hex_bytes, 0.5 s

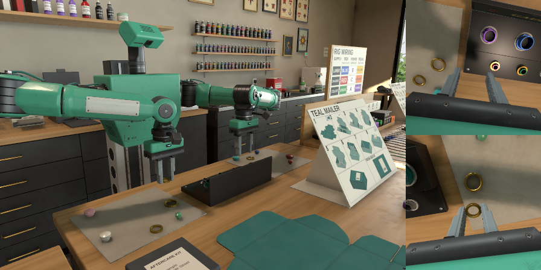R -118 317 763, -1 100 1, -77 0 -64, 28. L 147 300 972, 0 100 -1, -77 -1 -64, 48. Base. Camera 1250, 0 24 97, 100 2 0

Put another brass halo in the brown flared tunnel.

8772927BE7F9801800D216BF3FD9A5800800800911800800800
